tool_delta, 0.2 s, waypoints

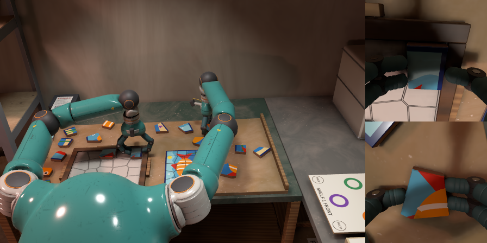R 74 881 1283, -1 100 1, 39 -1 92, 40, tips 0 -30 131, 12 26 130, -12 29 130. L -214 861 1111, 1 100 -1, 100 -1 1, 40, tips 0 29 130, 12 -28 131, -12 -28 131. Base. Camera 900, -2 55 84, 100 4 0

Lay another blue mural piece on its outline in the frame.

R500500497500500500485t500511494i500493498m500489496 L500500500500500500501t500501500i500499500m500499500 B500500500
